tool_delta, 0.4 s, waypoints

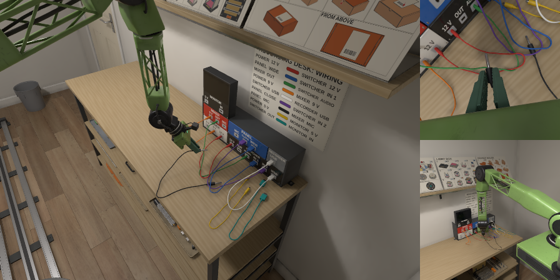R -43 773 841, 58 82 3, 7 -1 -100, 12. Base. Camera 1676, 1 65 76, 100 -1 0

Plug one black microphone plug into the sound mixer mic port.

R543423511529500461488 B500500500
